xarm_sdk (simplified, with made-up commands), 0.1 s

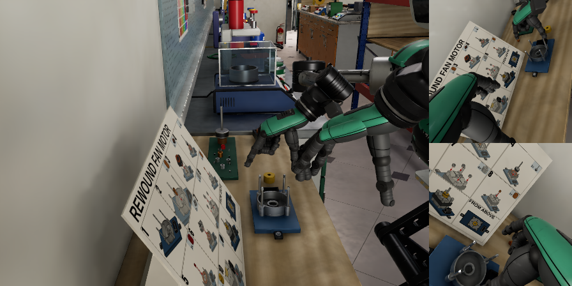R 471 -8 982, 12 -2 -99, 99 -3 12, 64, tips 16 -7 124, 15 101 125, 6 43 75, -10 40 66, -22 39 60. L 400 282 1094, 1 -1 -100, -71 71 -1, 96, tips 15 12 123, 21 -106 124, 4 -106 125, -13 -107 122, -28 -104 102. Base. Camera 573 762 1363, 3 -92 -39, -100 -2 -3
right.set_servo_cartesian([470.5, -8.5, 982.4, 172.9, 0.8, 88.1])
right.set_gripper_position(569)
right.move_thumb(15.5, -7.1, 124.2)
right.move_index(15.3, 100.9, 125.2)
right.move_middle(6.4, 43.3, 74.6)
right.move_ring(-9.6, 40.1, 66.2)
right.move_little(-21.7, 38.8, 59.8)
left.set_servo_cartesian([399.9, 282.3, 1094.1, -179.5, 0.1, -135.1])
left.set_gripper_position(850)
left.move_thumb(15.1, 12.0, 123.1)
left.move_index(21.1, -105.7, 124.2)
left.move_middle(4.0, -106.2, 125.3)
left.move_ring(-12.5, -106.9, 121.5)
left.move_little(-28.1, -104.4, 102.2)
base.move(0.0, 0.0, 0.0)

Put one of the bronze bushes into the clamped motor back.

right.set_servo_cartesian([479.0, -14.5, 989.1, 173.2, -1.7, 90.6])
right.set_gripper_position(409)
right.move_thumb(15.5, 5.7, 125.0)
right.move_index(15.3, 88.8, 125.2)
right.move_middle(6.3, 43.3, 74.4)
right.move_ring(-9.6, 40.1, 66.3)
right.move_little(-21.6, 38.8, 59.8)
left.set_servo_cartesian([399.9, 282.1, 1094.2, -179.5, 0.1, -135.1])
base.move(0.1, -0.1, 0.0)
